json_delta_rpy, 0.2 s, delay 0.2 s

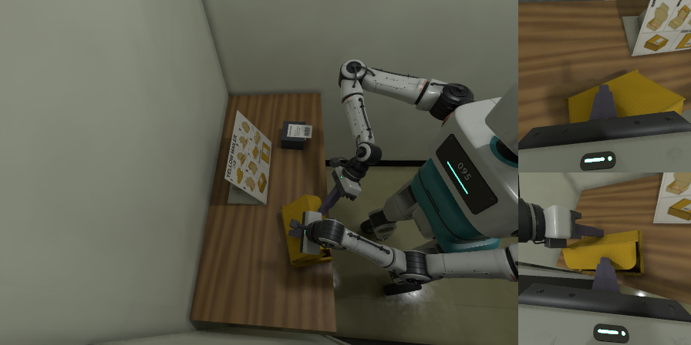R 478 -55 174, 56 33 -76, -8 -89 -44, 0. L 595 -10 121, 34 -32 -89, -30 -93 22, 0. Base. Camera 660 260 1061, 2 -51 -86, -98 15 -11

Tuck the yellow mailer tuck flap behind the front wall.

{"right": {"position": {"x": -2.0, "y": 0.1, "z": -10.3}}, "left": {"position": {"x": -6.4, "y": 0.5, "z": -0.3}}}
